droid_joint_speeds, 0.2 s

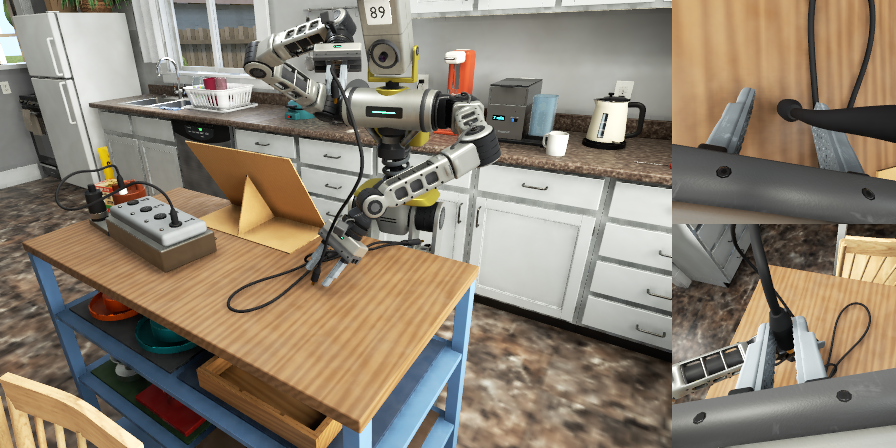R joints 124 22 -80 101 -101 82 65, 469 16 1344, 74 27 -61, 34 -94 0, 17. L joints 86 23 -110 74 -92 29 41, 601 24 937, 42 -47 -77, -33 -88 35, 50. Torso joints 476. Base. Camera 1382 473 1471, -81 -41 -41, -44 90 -3

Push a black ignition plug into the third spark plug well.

[0.00, 0.00, 0.00, 0.00, 0.00, 0.00, 0.00, 1.00, -0.02, -0.01, 0.01, -0.03, 0.01, 0.00, -0.02, 0.54, 0.000, 0.000, 0.000, 0.00]
